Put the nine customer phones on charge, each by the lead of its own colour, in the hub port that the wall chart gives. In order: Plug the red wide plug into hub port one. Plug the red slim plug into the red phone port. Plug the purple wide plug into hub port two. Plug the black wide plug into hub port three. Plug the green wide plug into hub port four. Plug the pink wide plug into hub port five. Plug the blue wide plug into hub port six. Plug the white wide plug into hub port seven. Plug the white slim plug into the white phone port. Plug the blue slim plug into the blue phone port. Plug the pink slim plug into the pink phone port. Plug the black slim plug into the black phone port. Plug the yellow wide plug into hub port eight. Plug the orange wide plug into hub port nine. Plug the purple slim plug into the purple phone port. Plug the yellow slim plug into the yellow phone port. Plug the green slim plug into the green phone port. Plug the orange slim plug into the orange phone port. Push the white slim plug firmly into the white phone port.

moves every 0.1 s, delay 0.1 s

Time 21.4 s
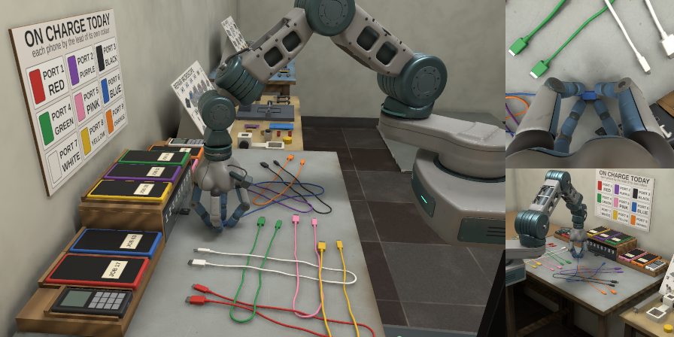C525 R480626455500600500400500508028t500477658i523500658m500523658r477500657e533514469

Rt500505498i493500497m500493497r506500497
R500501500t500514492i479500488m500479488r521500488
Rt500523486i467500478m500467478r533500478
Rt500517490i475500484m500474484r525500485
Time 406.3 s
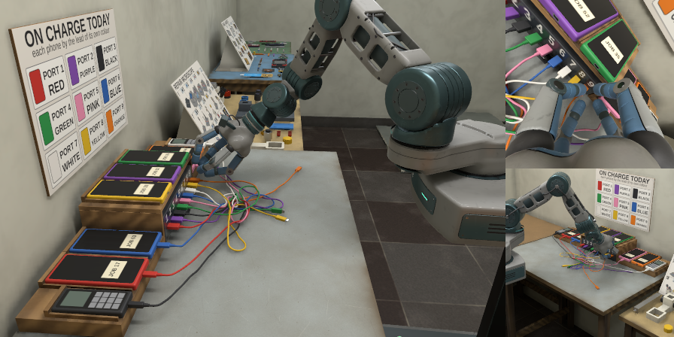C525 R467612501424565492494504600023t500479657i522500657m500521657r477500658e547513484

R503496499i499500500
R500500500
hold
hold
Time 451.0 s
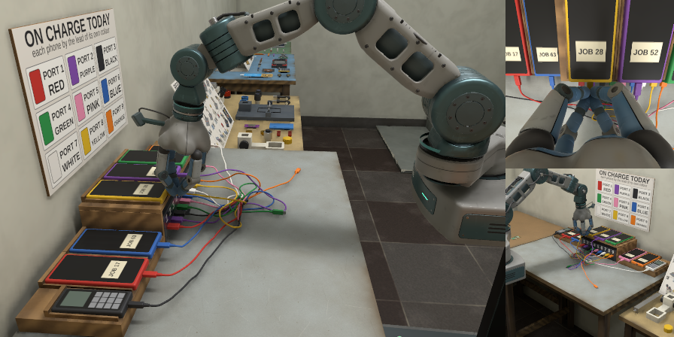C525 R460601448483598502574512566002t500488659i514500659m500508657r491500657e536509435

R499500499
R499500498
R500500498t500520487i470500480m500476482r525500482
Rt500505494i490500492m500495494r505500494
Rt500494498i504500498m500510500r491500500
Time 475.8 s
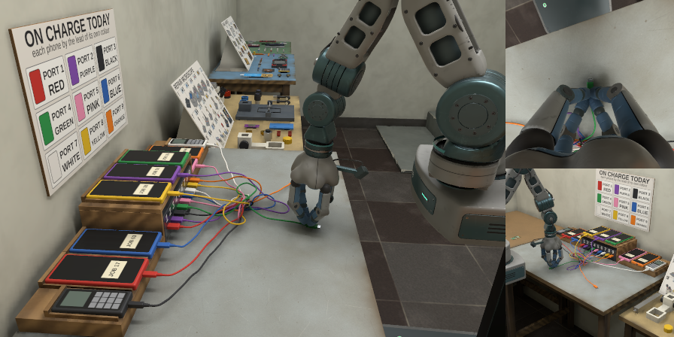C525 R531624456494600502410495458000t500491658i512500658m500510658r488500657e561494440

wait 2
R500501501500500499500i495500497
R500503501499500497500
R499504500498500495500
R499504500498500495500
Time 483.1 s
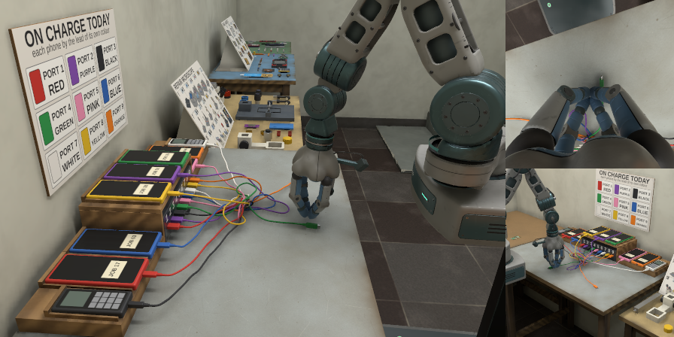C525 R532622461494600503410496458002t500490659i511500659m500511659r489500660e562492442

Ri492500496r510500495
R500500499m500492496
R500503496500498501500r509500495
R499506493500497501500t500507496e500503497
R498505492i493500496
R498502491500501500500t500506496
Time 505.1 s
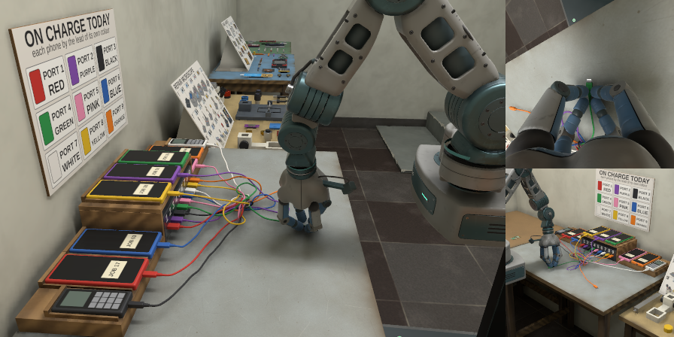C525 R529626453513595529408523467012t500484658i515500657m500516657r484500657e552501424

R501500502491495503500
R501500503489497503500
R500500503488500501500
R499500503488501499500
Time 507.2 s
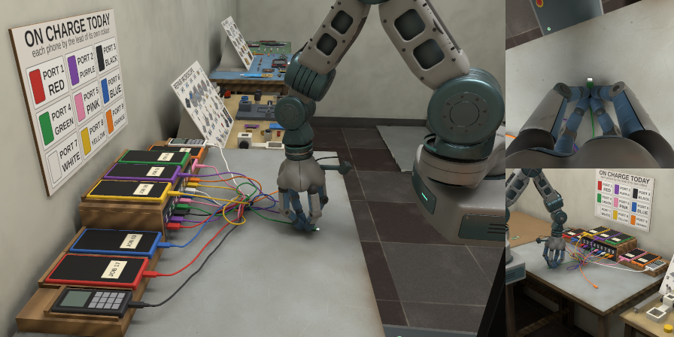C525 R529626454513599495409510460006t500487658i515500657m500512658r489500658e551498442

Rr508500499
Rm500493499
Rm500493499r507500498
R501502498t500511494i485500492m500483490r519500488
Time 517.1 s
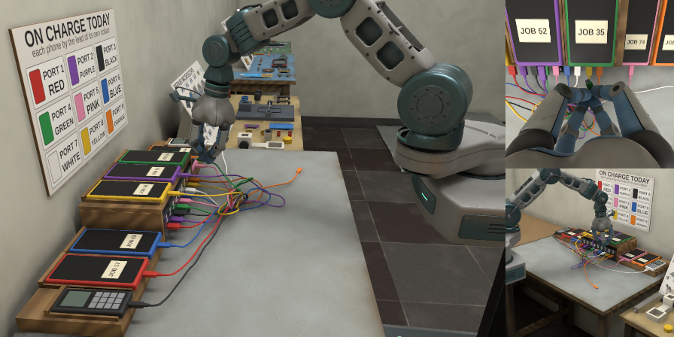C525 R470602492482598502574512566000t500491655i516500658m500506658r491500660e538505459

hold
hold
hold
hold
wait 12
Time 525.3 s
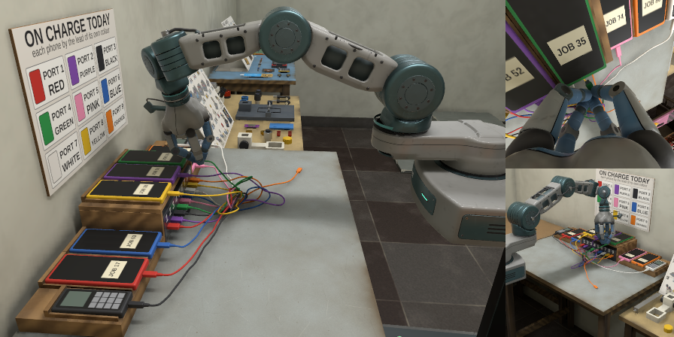C525 R465602490521595522592474528000t500492655i516500658m500506658r491500660e514525458

hold
hold
hold
hold
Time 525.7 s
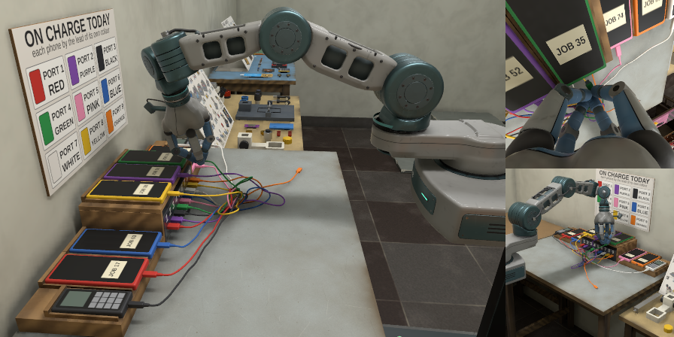C525 R465602490521595522592473528000t500492655i516500658m500506658r491500660e514525459

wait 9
R501500500
R504499500e503492494
R508500500
R507500498
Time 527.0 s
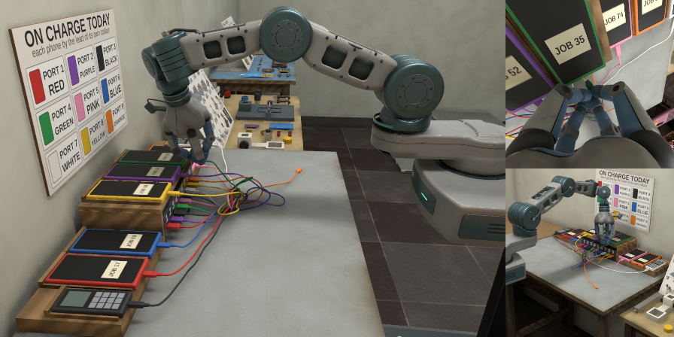C525 R466602490521595522592473528000t500492655i516500658m500506658r491500660e514524458

hold
hold
hold
hold
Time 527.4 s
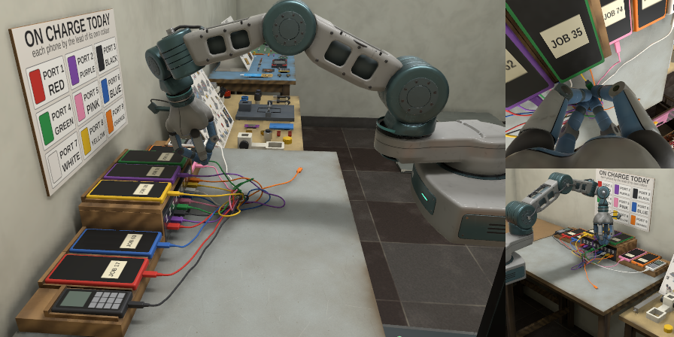C525 R467602489521595522592473528000t500492655i516500658m500506658r491500660e516521456

hold
hold
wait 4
R501500500
R503500500 B502500500
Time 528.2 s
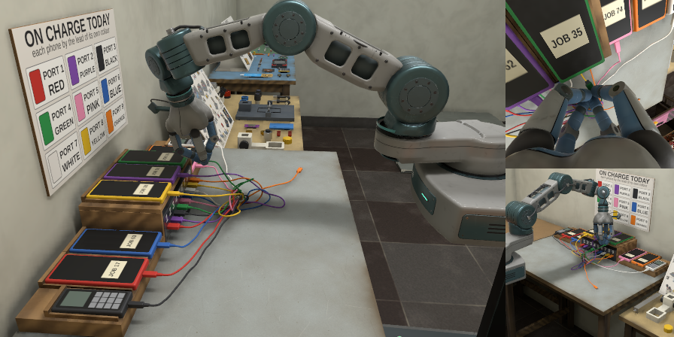C525 R467602489521595522592473528000t500492655i516500658m500506658r490500660e516521456

R505499499 B505500500
R507500499 B507500500
R509500499 B509500500
R512499499 B512500500
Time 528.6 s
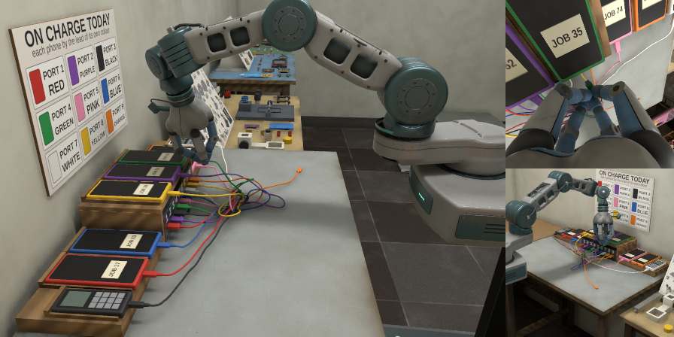C525 R467602489521595522592473528000t500492655i516500658m500506658r490500660e516518455

R513500499 B513500500
R514501498 B514500499
R516497499 B514500499
R516497499 B515500500
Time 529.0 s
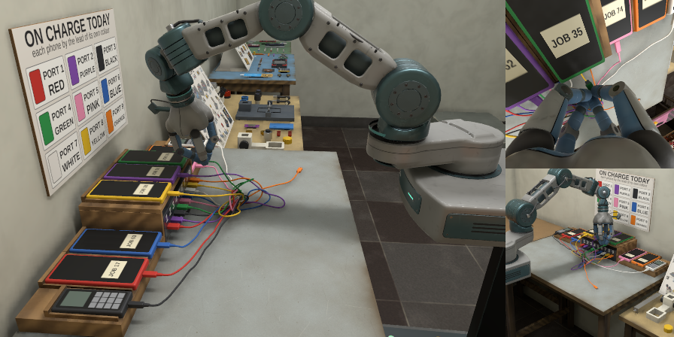C525 R468602489521595522592473528000t500492655i516500658m500506658r490500660e514513454

R515501498 B515500500
R513502498 B514500500
R513501498 B512500500
R512499499 B510500500
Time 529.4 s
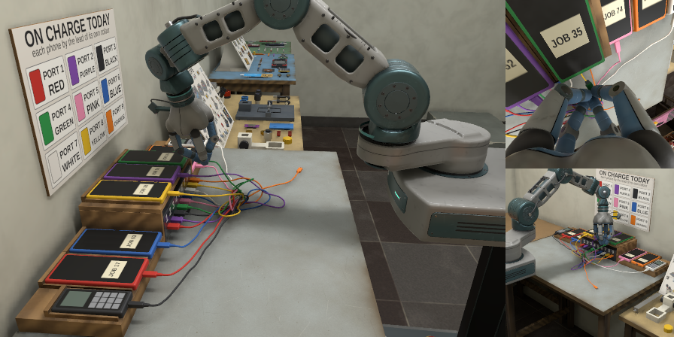C525 R467602489521595522592473528000t500492655i516500658m500506658r490500660e512509453

R510499499 B509500500
R506499500 B507500500
R504500499 B504500500
hold
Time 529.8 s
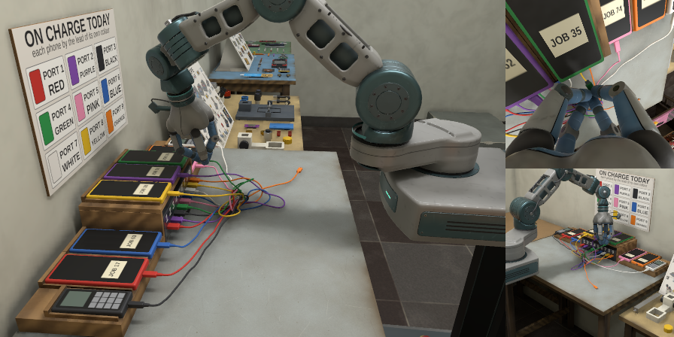C525 R467602489521595522592473528000t500492655i516500658m500506658r490500660e511506452

hold
hold
hold
hold
hold
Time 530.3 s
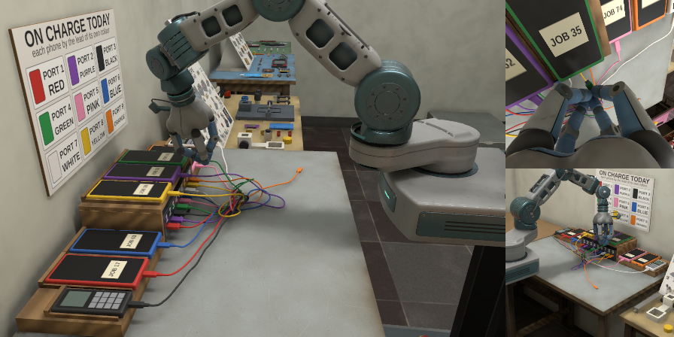C525 R468602489521595522592473528000t500492655i516500658m500506658r490500660e511506452

R500500500
R499500500
R496499500501501500500
R492498501502502499500
R490499501502502499500
R490500500502502499500
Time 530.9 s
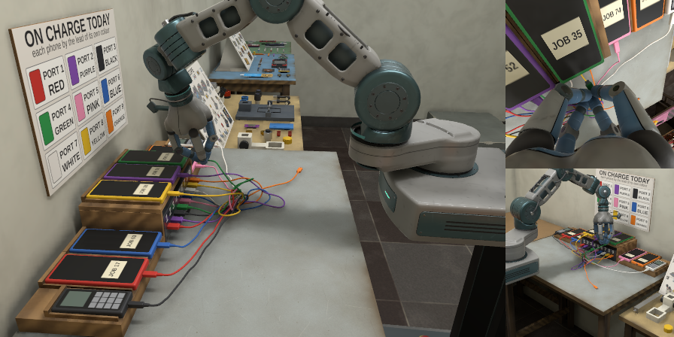C525 R466601489522595523593472526000t500492655i516500658m500506658r490500660e510507452

R492500500
R493500500
R496500501
R497500501
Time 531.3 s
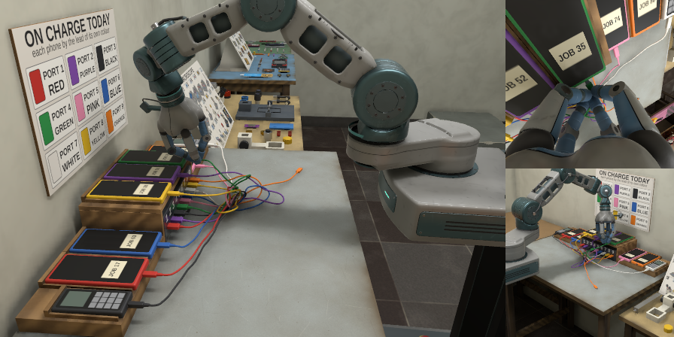C525 R463601489523594524593471523000t500492655i516500658m500506658r490500660e506510452

hold
R498499500
hold
hold
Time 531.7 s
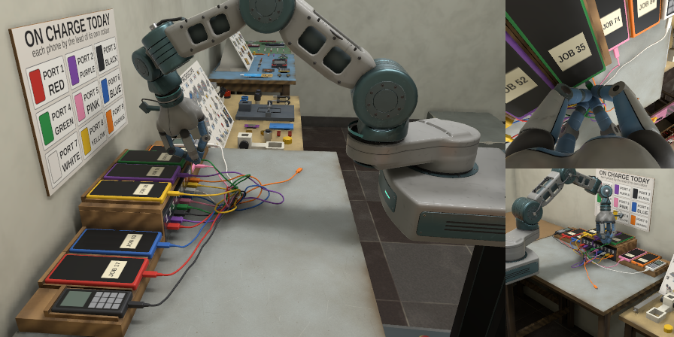C525 R463601490524594524593471523000t500492655i516500658m500506658r490500660e506511452

hold
hold
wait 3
R500500500
R501500500
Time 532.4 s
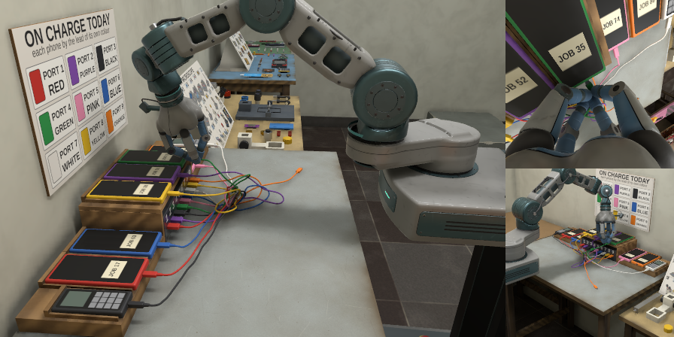C525 R463601490524594524593471523000t500492655i516500658m500506658r490500660e506511453

R501500500
R501501500
R500501500
R498501500
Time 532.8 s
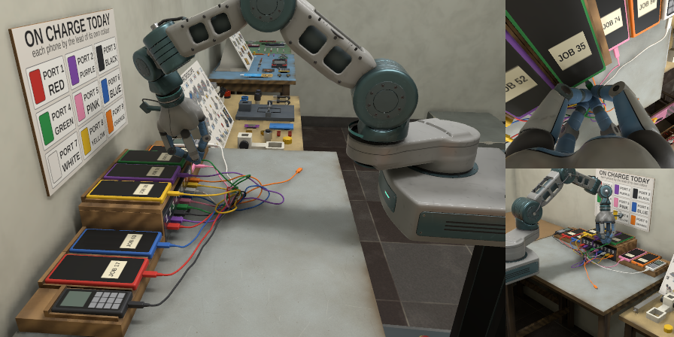C525 R463601490523594524593471524000t500492655i516500658m500506658r490500660e506510452

R498500501
R498500501
hold
hold
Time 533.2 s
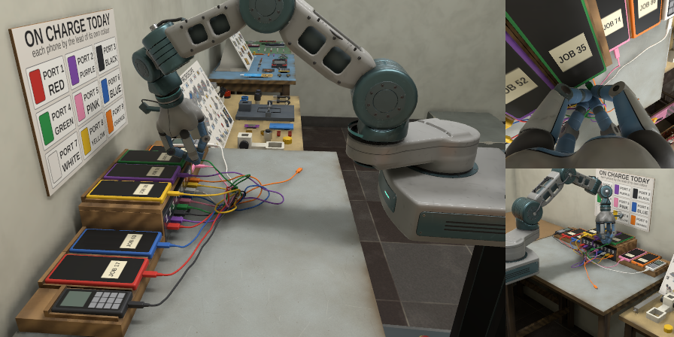C525 R462602490523594524593471523000t500492655i516500658m500506658r490500660e506511452

hold
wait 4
R497499500
hold
R496500500
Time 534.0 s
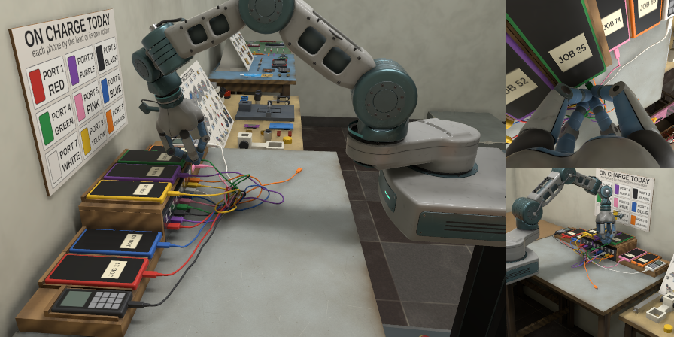C525 R462602490524594524593471523000t500492655i516500658m500506658r490500660e506511453

hold
R495499500
hold
hold
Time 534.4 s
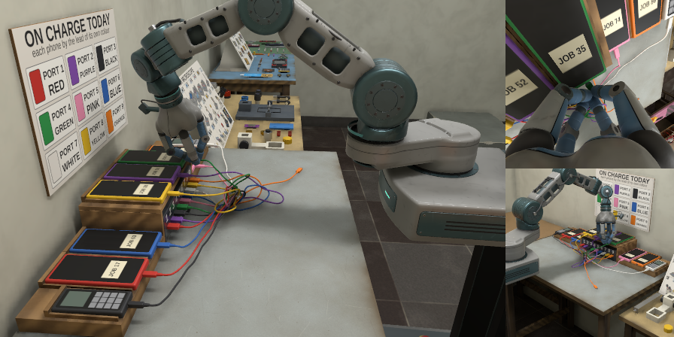C525 R462602490524594524593470523000t500493654i516500658m500507658r490500660e505512453

hold
hold
hold
hold
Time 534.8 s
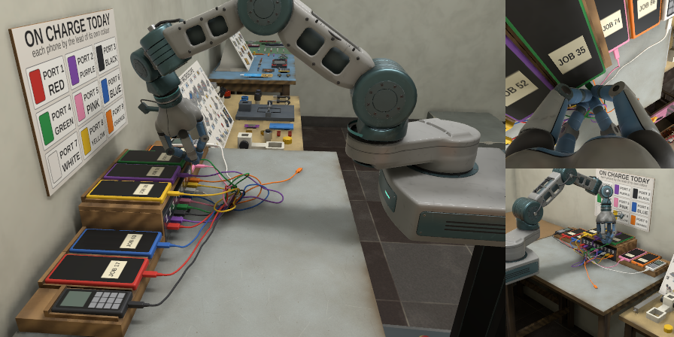C525 R462602490524594524593470523000t500493654i516500658m500507658r490500660e505512453

hold
R496499498
hold
R496499497
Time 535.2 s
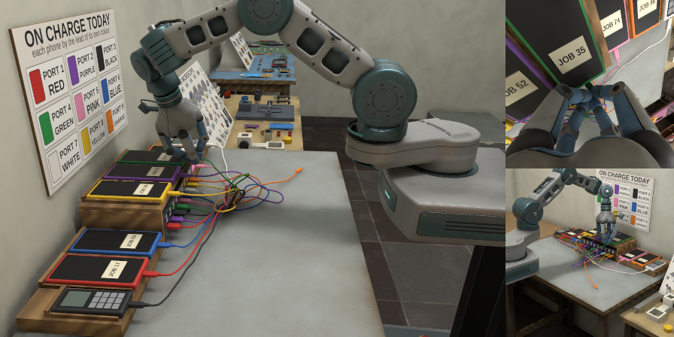C525 R462602490524594524593470523000t500493654i516500658m500507658r490500660e505512453

R496499497
hold
R496499498500499501500
hold
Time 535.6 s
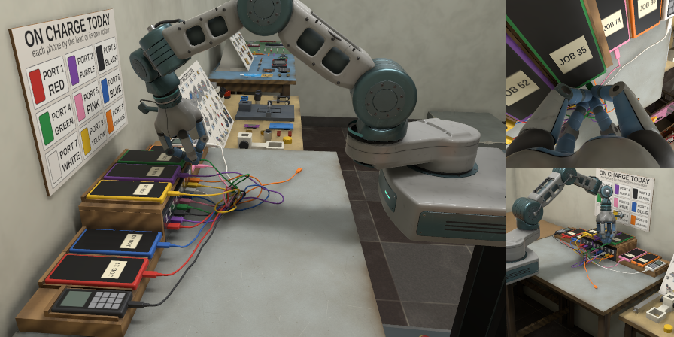C525 R462602489524594524593470522000t500493654i516500658m500506658r490500660e505512453

hold
hold
R497499498500499502500
R496499498500499504500
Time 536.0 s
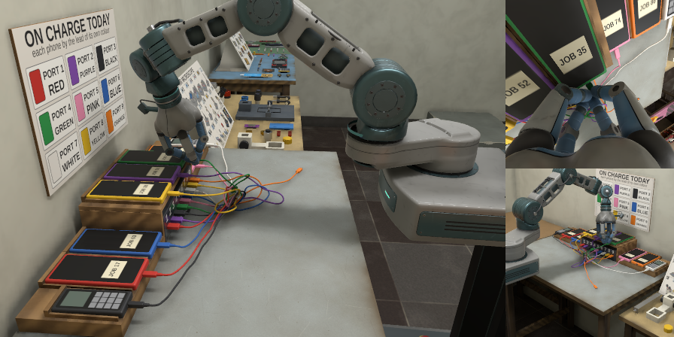C525 R462602489524594524593470522000t500493655i515500658m500506658r490500660e505512453

R496499498500499505500
R494499499500499501500
R493498499500499496500
R493498499500498494500
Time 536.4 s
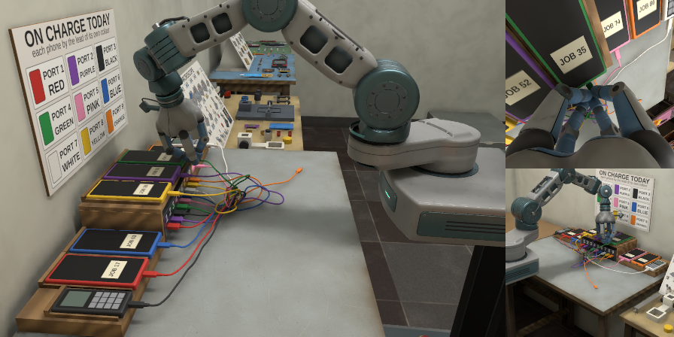C525 R462602489522595524594473522000t500493654i515500658m500506658r490500660e506511452

R494498499500498496500
R495499499500499502500
R496500498500499505500
hold
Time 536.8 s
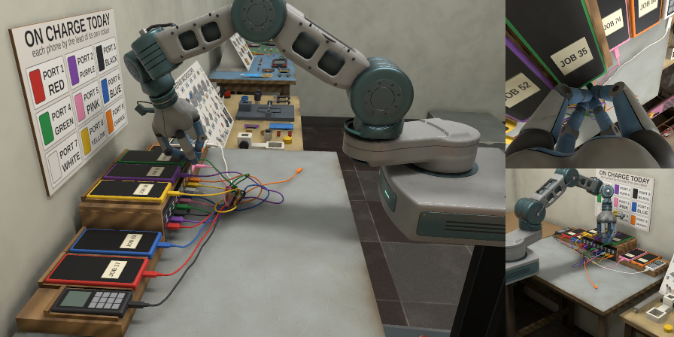C525 R461601489527593524592467522000t500493654i515500658m500507658r490500660e502514453

R495499499500498502500
hold
R495499498
R495500498500499503500
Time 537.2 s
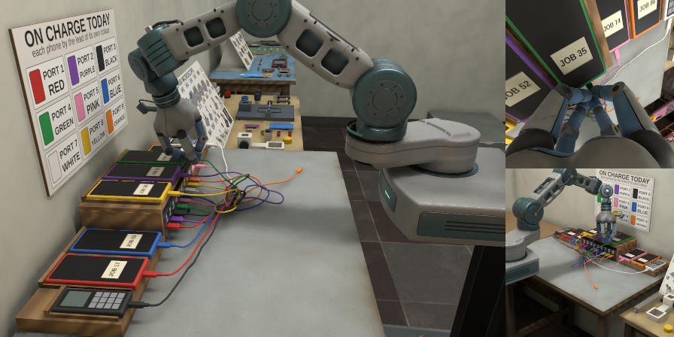C525 R461601489525594524593470522000t500493654i515500658m500507658r490500660e504513453

R495500499500499506500
R495500499500498507500
R493499499500498501500
R491498499500499495500
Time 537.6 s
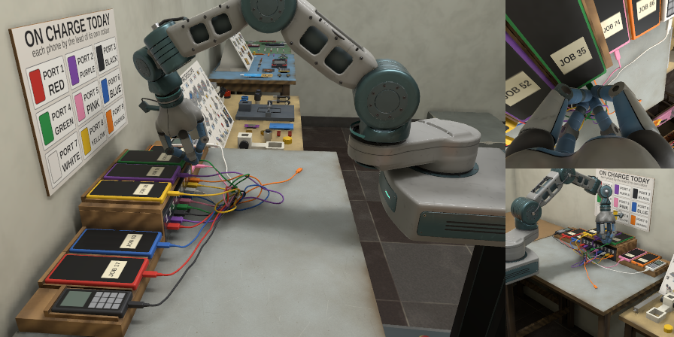C525 R461602489520595524594475522000t500493654i516500658m500507658r490500660e507510452

R490498499499499492500
R492498499499498495500
R495499498500498501500
R497500498501498507500
